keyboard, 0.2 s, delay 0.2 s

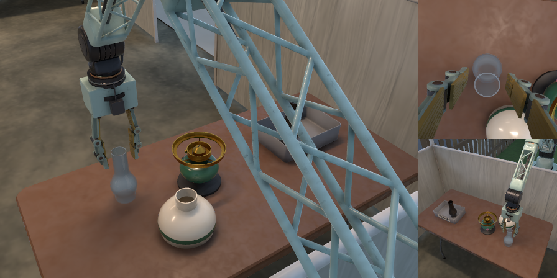R -245 708 874, 0 100 0, 86 0 51, 74. Camera 1611, 1 60 80, 100 -1 0

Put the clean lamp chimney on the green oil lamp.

> x38
